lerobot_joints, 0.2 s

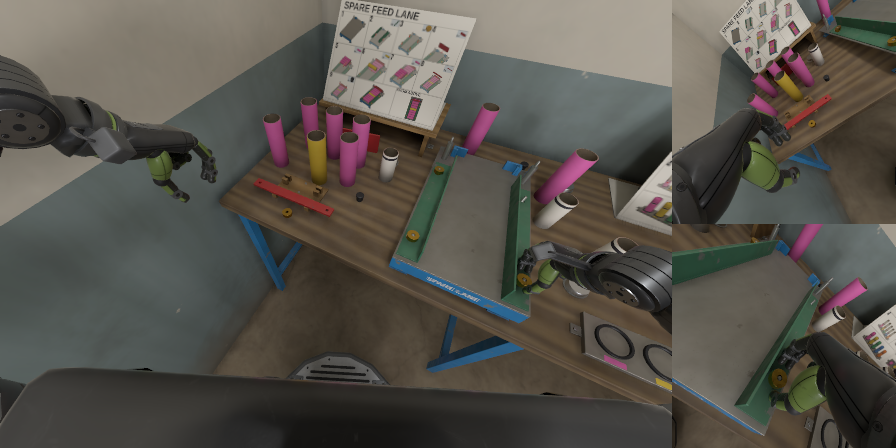R joints -45 69 31 134 43 -69 55, 325 -395 109, -9 4 -100, 94 -32 -10, 41, tips 15 20 125, 23 76 126, 6 75 125, -10 40 66, -21 39 60. L joints 82 81 -65 130 85 -71 26, 391 270 289, -1 0 -100, -91 42 1, 40, tips 15 -19 124, 24 -74 125, 6 -74 125, -10 -40 66, -21 -39 59. Torso joints 473. Base. Head 3 55. Camera 93 3 611, 57 3 -82, 5 -100 0
{"right_j1.pos": -45.3, "right_j2.pos": 68.9, "right_j3.pos": 31.2, "right_j4.pos": 134.3, "right_j5.pos": 43.3, "right_j6.pos": -69.2, "right_j7.pos": 55.2, "right_grip.pos": 43, "right_thumb_x.pos": 14.9, "right_thumb_y.pos": 19.7, "right_thumb_z.pos": 124.6, "right_index_x.pos": 23.4, "right_index_y.pos": 75.8, "right_index_z.pos": 125.6, "right_middle_x.pos": 6.4, "right_middle_y.pos": 75.5, "right_middle_z.pos": 125.4, "right_ring_x.pos": -9.7, "right_ring_y.pos": 40.3, "right_ring_z.pos": 66.3, "right_little_x.pos": -21.0, "right_little_y.pos": 39.2, "right_little_z.pos": 59.6, "left_j1.pos": 82.3, "left_j2.pos": 81.4, "left_j3.pos": -64.9, "left_j4.pos": 130.0, "left_j5.pos": 85.4, "left_j6.pos": -70.9, "left_j7.pos": 25.6, "left_grip.pos": 42, "left_thumb_x.pos": 15.2, "left_thumb_y.pos": -18.8, "left_thumb_z.pos": 124.3, "left_index_x.pos": 23.7, "left_index_y.pos": -74.0, "left_index_z.pos": 125.5, "left_middle_x.pos": 5.9, "left_middle_y.pos": -74.5, "left_middle_z.pos": 124.9, "left_ring_x.pos": -9.6, "left_ring_y.pos": -40.3, "left_ring_z.pos": 65.9, "left_little_x.pos": -21.5, "left_little_y.pos": -39.0, "left_little_z.pos": 59.4, "t1.pos": 473.2, "forward.pos": 0.0, "left.pos": 0.0, "turn_left.pos": 0.0, "pan.pos": 2.9, "tilt.pos": 54.9}

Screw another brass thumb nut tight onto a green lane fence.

{"right_j1.pos": -46.1, "right_j2.pos": 68.1, "right_j3.pos": 31.7, "right_j4.pos": 133.6, "right_j5.pos": 43.9, "right_j6.pos": -67.4, "right_j7.pos": 52.4, "right_grip.pos": 37, "right_thumb_x.pos": 14.8, "right_thumb_y.pos": 21.6, "right_thumb_z.pos": 124.2, "right_index_x.pos": 23.4, "right_index_y.pos": 72.4, "right_index_z.pos": 125.5, "right_middle_x.pos": 6.4, "right_middle_y.pos": 72.7, "right_middle_z.pos": 125.3, "right_ring_x.pos": -10.7, "right_ring_y.pos": 40.3, "right_ring_z.pos": 66.3, "right_little_x.pos": -21.7, "right_little_y.pos": 39.0, "right_little_z.pos": 58.8, "left_j1.pos": 82.3, "left_j2.pos": 81.4, "left_j3.pos": -64.9, "left_j4.pos": 130.0, "left_j5.pos": 85.4, "left_j6.pos": -70.9, "left_j7.pos": 25.6, "left_grip.pos": 42, "left_thumb_x.pos": 15.1, "left_thumb_y.pos": -18.4, "left_thumb_z.pos": 124.3, "left_index_x.pos": 23.6, "left_index_y.pos": -74.0, "left_index_z.pos": 125.5, "left_middle_x.pos": 5.9, "left_middle_y.pos": -74.4, "left_middle_z.pos": 125.0, "left_ring_x.pos": -9.6, "left_ring_y.pos": -40.3, "left_ring_z.pos": 66.0, "left_little_x.pos": -21.3, "left_little_y.pos": -39.0, "left_little_z.pos": 59.4, "t1.pos": 473.2, "forward.pos": 0.0, "left.pos": 0.0, "turn_left.pos": 0.0, "pan.pos": 2.9, "tilt.pos": 54.9}
